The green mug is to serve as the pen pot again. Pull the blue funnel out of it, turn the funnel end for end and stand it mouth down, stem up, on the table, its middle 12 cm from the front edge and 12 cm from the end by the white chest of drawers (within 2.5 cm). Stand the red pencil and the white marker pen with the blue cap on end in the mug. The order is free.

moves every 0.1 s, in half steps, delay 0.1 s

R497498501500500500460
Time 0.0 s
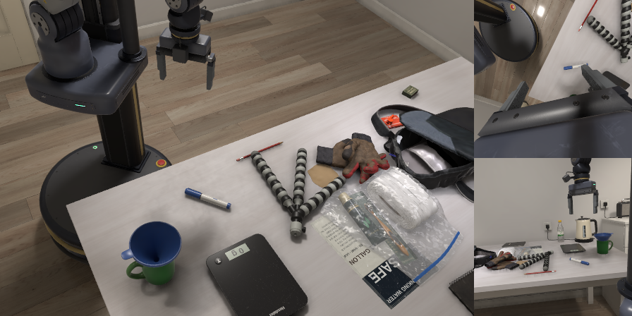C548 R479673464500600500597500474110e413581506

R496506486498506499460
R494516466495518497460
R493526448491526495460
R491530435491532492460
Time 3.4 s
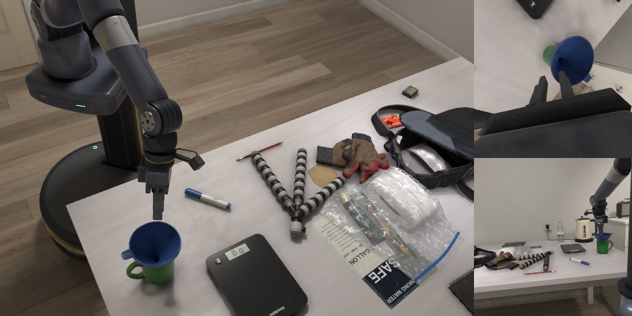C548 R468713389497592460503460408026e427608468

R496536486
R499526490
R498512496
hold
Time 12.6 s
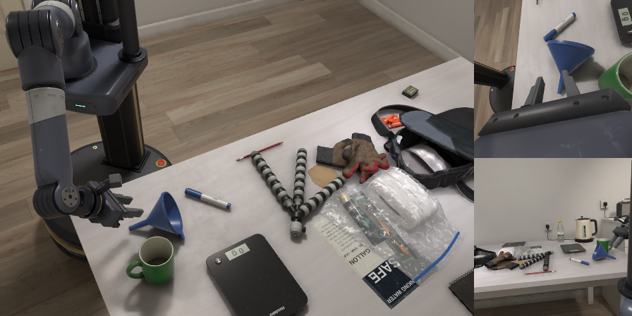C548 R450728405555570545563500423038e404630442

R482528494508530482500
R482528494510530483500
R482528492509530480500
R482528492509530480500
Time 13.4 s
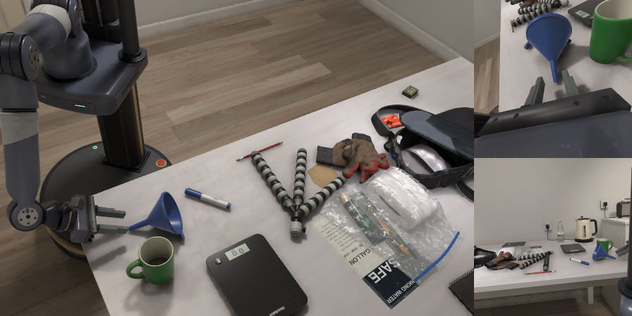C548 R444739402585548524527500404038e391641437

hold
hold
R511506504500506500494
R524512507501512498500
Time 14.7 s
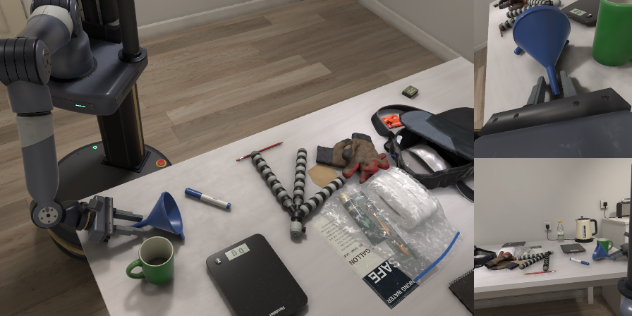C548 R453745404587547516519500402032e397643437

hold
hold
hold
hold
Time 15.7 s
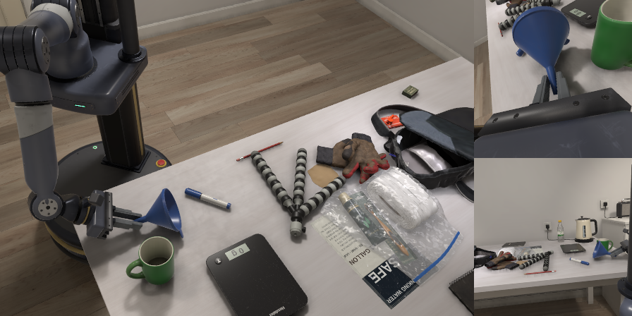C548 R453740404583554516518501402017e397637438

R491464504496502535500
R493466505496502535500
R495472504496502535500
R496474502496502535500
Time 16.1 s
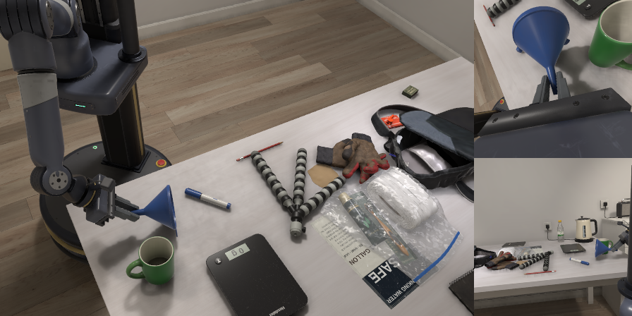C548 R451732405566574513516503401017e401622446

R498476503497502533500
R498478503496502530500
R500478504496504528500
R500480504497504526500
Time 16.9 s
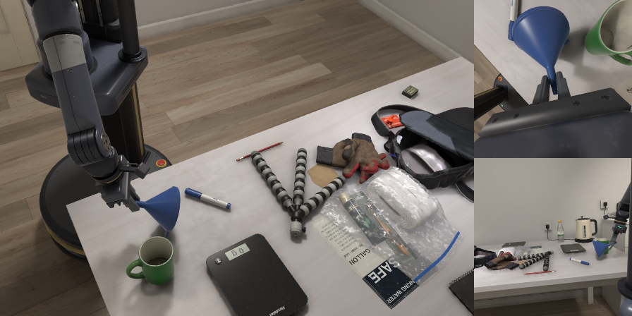C548 R452724405527596507511504401017e411609458

R494482506495502532500
R490482506496502535500
R486484508496504535500
R482484508496504535500
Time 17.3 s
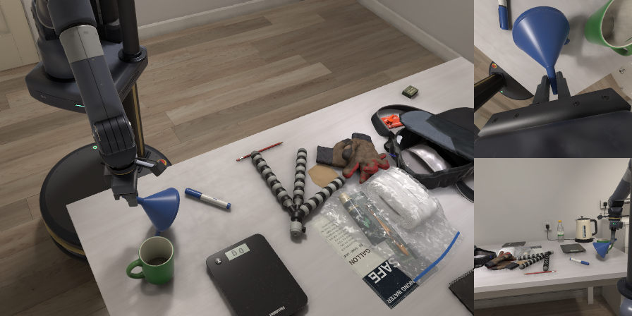C548 R450720406503600505508504400017e417608462

R476486509495502536500
R474488508497502537500
R473490510497504537500
R473492510495504536500
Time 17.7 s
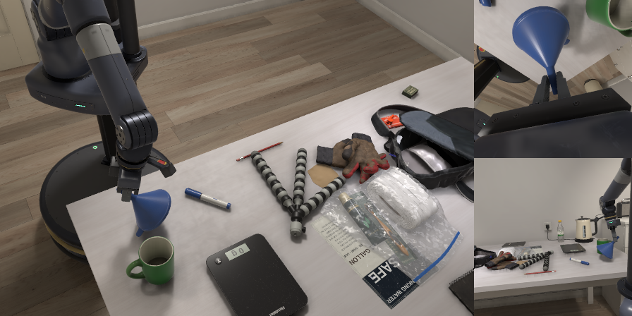C548 R445718408475597502505503400017e422609464

R473496510496502535500
R476498509497502537500
R482498508495504536500
R486502508495502536500
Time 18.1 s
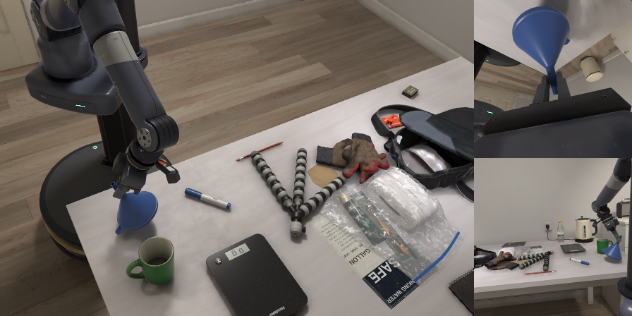C548 R440717410450586500502501400017e428613464

R490504510498502536500
R495506509496502535500
R499508506496502530500
R500506504498502524500
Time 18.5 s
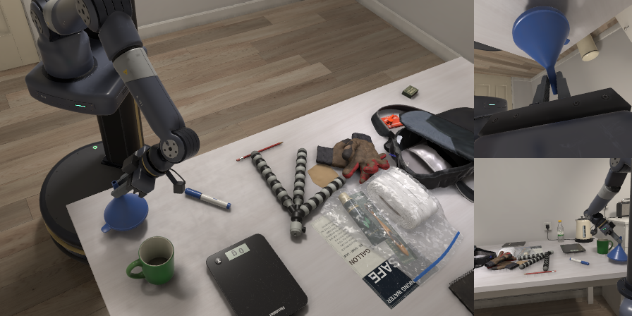C548 R439719411429570499500499400017e436623463

R501502503499502513500
R499500502
hold
hold
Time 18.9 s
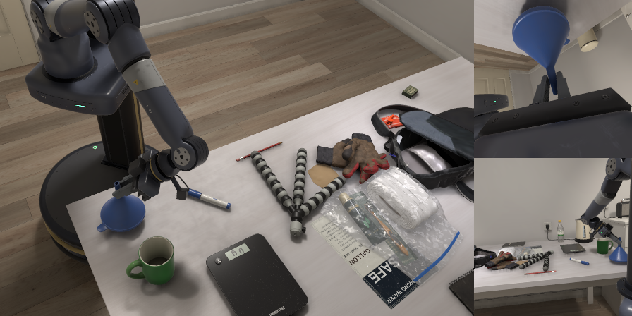C548 R439719411423564500499498400017e440629462

R499512502
R501526503
R502530501
R502526501500498500521
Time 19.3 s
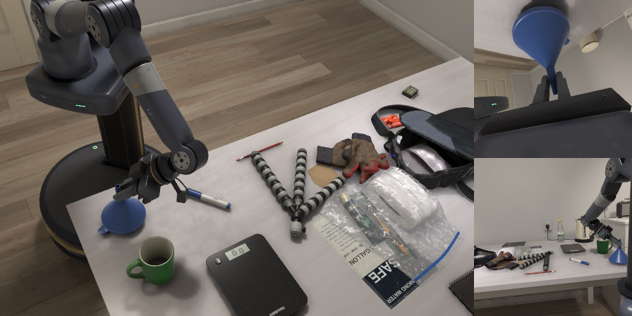C548 R439723412423564500499498400017e440631461

R499514502
hold
R497498501
hold
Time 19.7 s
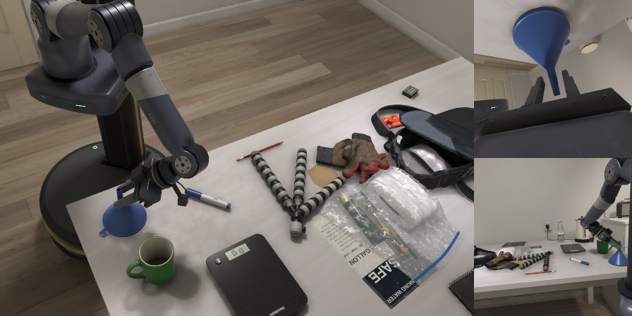C548 R439726411423564499500498400038e441633461

hold
hold
R515486502
R535474504499502497505
R562476508499506490500
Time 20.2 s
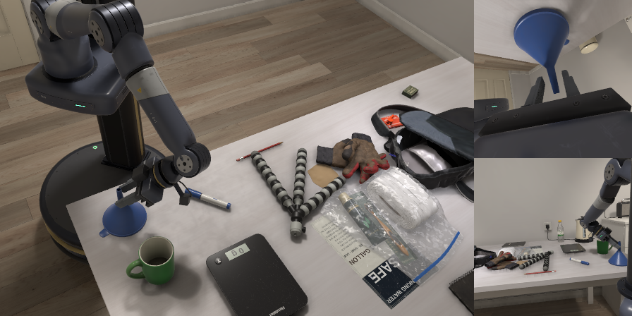C548 R442724411423564499500499400038e441633461

R583488513497508482500
R591504518495512476500
R590518520495516472500
R588524519495516469500
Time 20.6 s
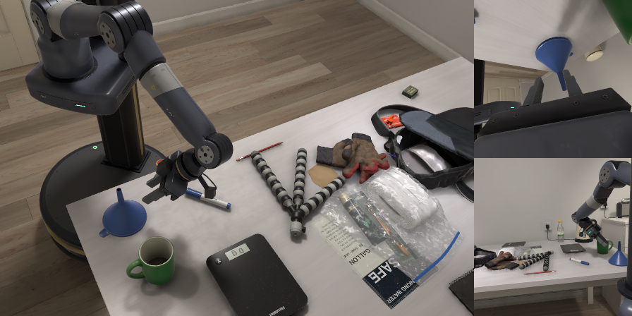C548 R460723414433574503492496400043e446636464

R590524520495516469500
R590524520495516469500
R588524519495516469500
R590524520495516469500
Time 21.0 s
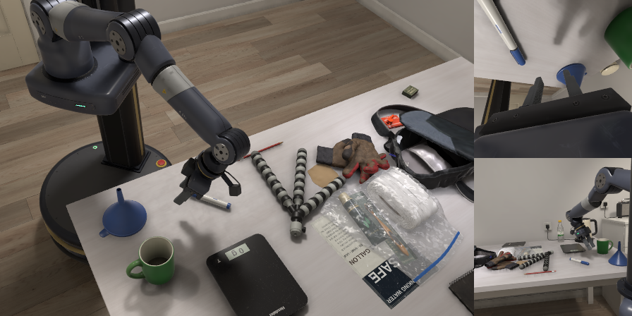C548 R480729418452587507478496402043e450641465

R591522518495514469500
R589522517495514469500
R585520517494516471500
R566516513495512476500
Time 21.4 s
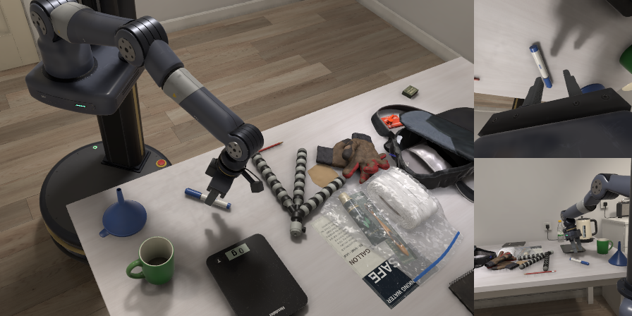C548 R500734422473596507467498406043e453647467

R542508508498508483500
R519504504
R505500503499500497500
R499498502
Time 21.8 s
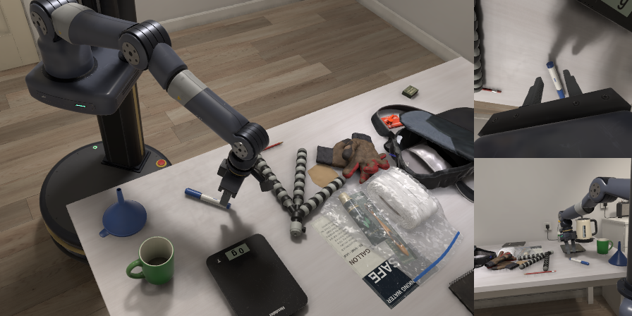C548 R508736423483598507462500408043e455650469

hold
hold
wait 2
R496500500
hold
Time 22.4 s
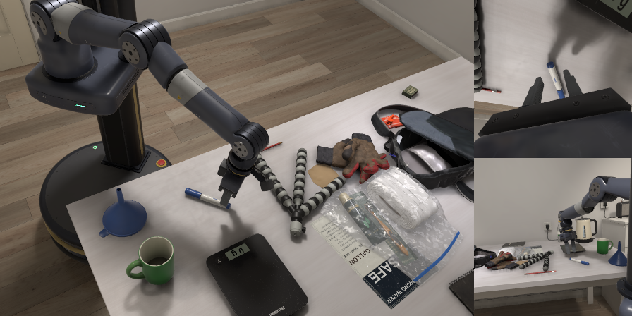C548 R508736423484598507462500408043e455649469

R497498501
hold
hold
R494512506500500500491
R492528509
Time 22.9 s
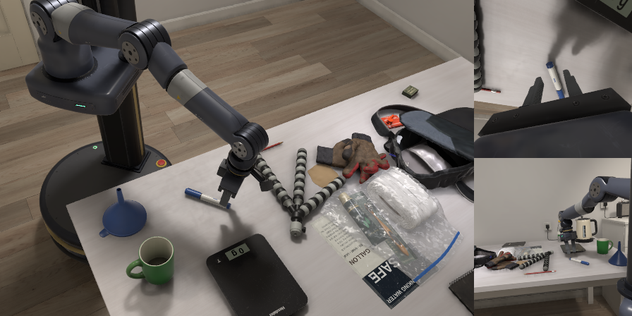C548 R508736423484598507462500408043e455649469

R491540508
R492542507
R493536505498502499500
R494526503
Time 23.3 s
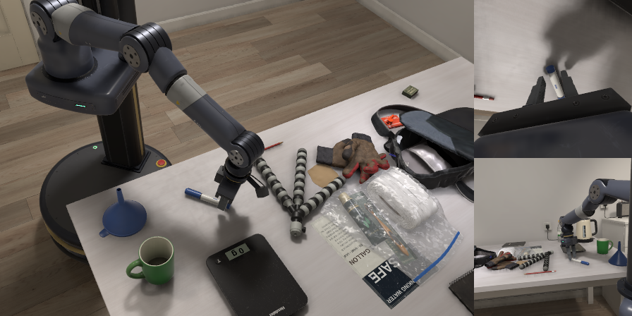C548 R506745424483598507462500408034e455651468

R496512502500500500500
R497502501
hold
R499498502500500500477
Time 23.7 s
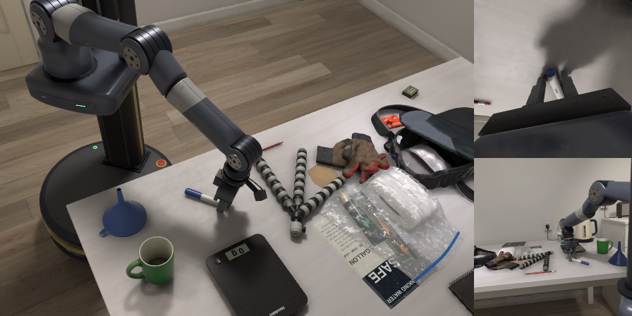C548 R506748425483598507461500408034e455653468

hold
hold
hold
R497498501
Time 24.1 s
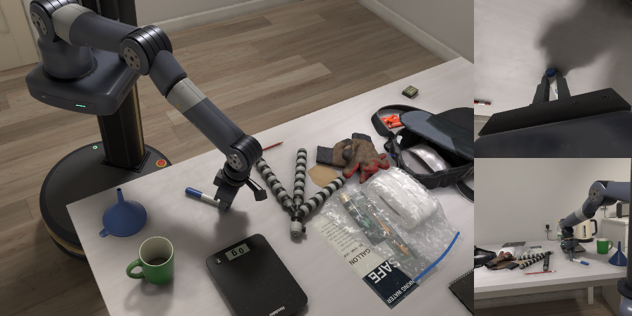C548 R506748425483598507461500408016e455653468

hold
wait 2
R498476499499500497500
R496452495499498495500
R488434484498496487500
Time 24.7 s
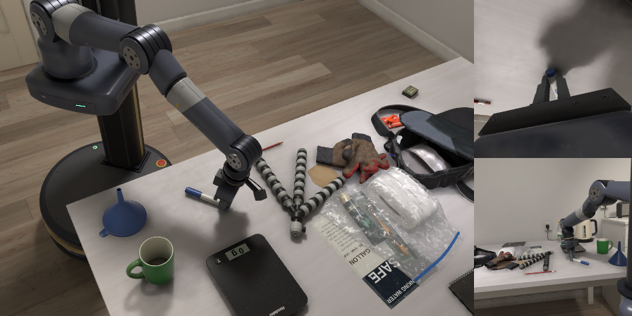C548 R506746425484598507461500408016e455651468

R482430471498494480500
R477426459495492472500
R476428454493490468500
R472426452494490466500
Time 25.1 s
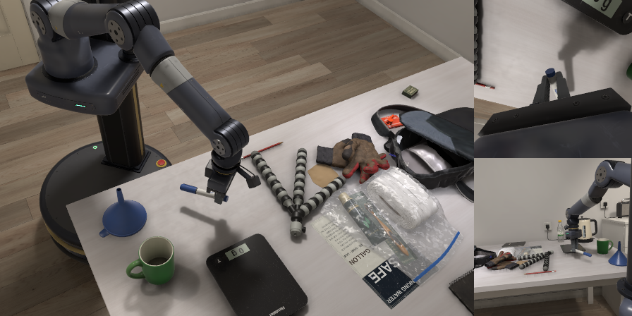C548 R503732418498600504466503406016e448633467

R474430453494492466500
R476434454493492468500
R477440456494490471500
R477448459495490472500
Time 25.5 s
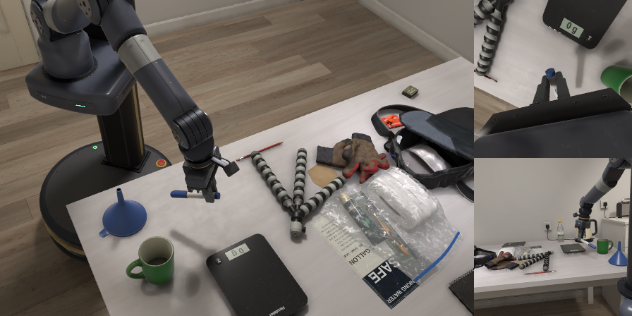C548 R498716407523597499473505404016e435618465

R478454462495492472500
R480458463495492472500
R479464465494492474500
R478468462494492474500
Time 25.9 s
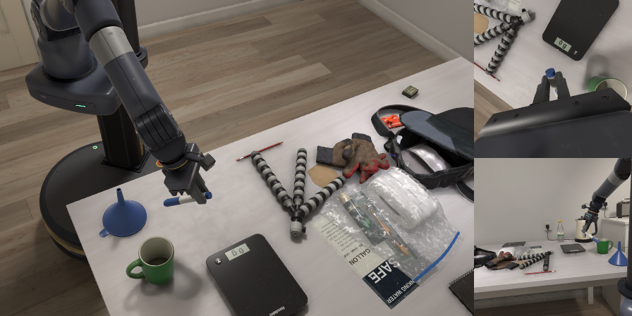C548 R493706399543590498481507402016e426613463

R479472465494492474500
R479474465495492472500
R479476465495492472500
R476480461495492472500
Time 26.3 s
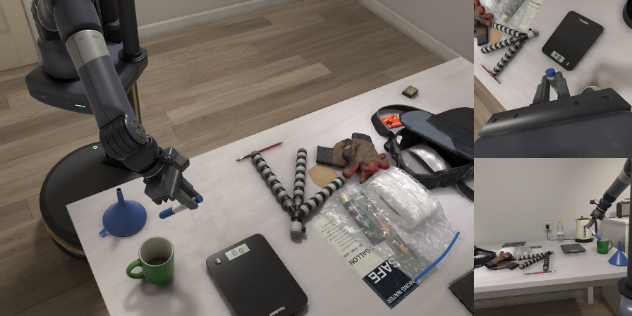C548 R489700390561580497488506401016e418612458

R475480460494492471500
R474478457493490468500
R474478457494490466500
R475482463495492472500
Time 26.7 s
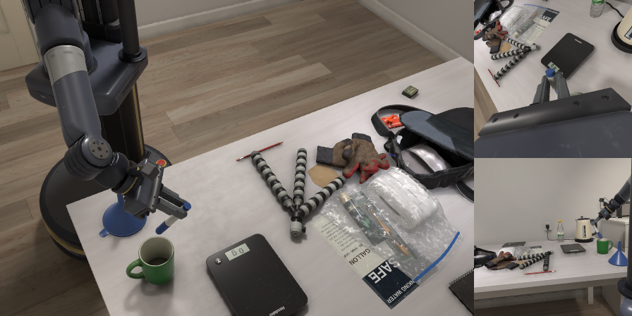C548 R483696381577564498496503400016e412617452

R481484473496494479500
R489490487496496486500
R495496497
hold
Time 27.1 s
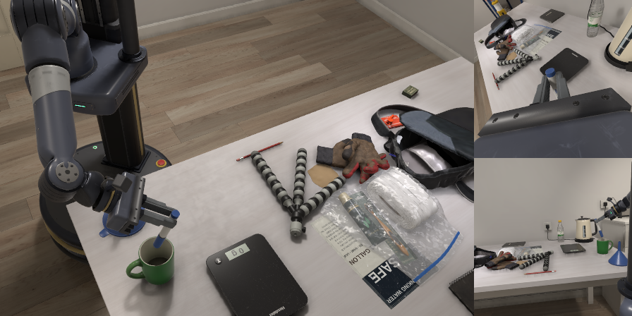C548 R479693374586550501501500400016e407624446

hold
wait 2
R501498503
R502498504
hold
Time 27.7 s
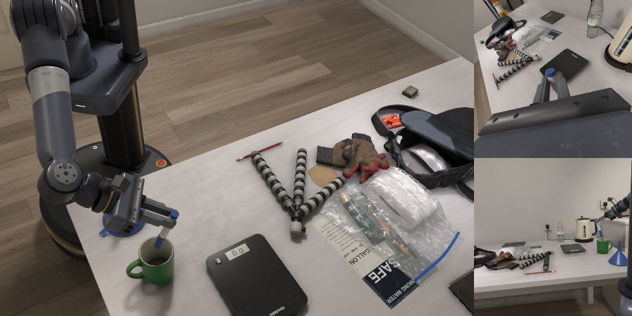C548 R479693374587550501501500400016e407624446

hold
hold
R494516503
R489540503
R487560502
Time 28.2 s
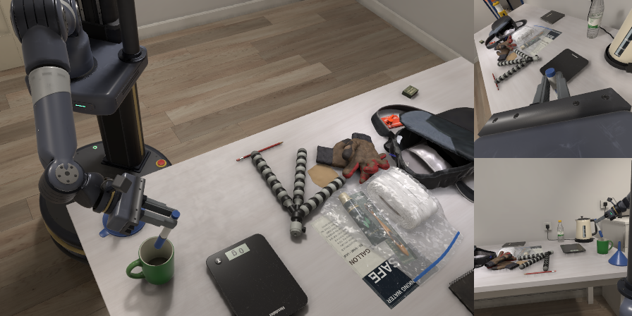C548 R479694374587550501501500400016e407625446

R486566501
R485570503
R486566501
R492554502
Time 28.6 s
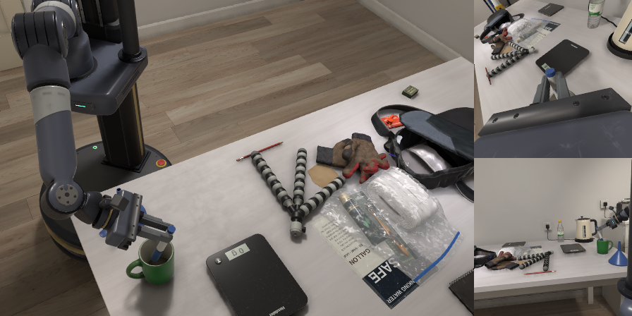C548 R476709374587550501501500400016e407632442

R499538502
R503526502
R505518503
hold
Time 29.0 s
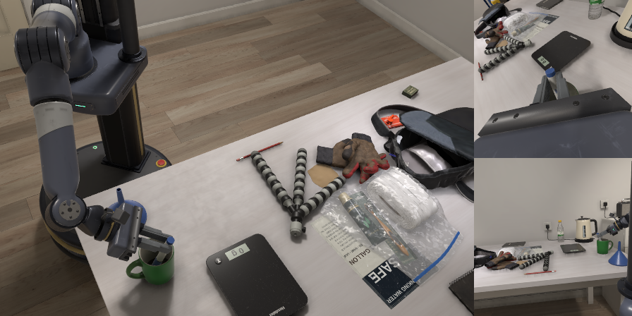C548 R476719374587550501501500400016e407639440

hold
R499500502
hold
R499500502500500500517
hold
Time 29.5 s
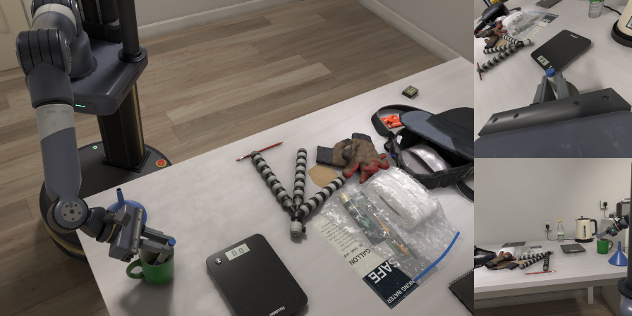C548 R477720374587550501501500400016e408640440

hold
hold
R496494502
R485478503
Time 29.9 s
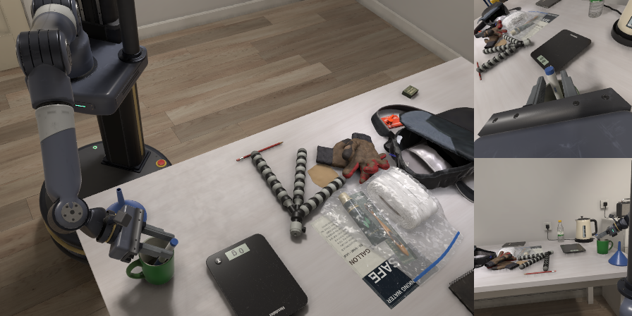C548 R477720374586550501501500400033e408640440

R475460507500500500503
R478450529503494506500
R493454556505486515500
R523480576507480520500
